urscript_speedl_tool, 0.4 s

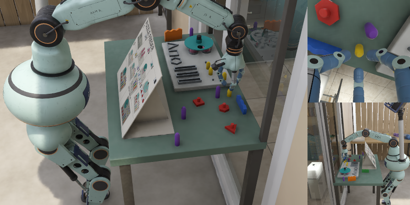R 277 918 1238, 0 100 0, -1 0 100, 30, tips 0 -23 146, 20 12 146, -20 11 146. Base. Camera 978, -2 63 78, 100 3 0

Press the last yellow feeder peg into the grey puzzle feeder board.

speedl(in_tool([-0.001, 0.002, 0.037, 0.00, 0.00, 0.00]), a=5)
rq_move(201)
set_thumb([0.000, 0.000, 0.000])
set_index([0.000, 0.000, 0.000])
set_middle([0.000, 0.000, 0.000])
set_base([0.000, 0.000, 0.000])
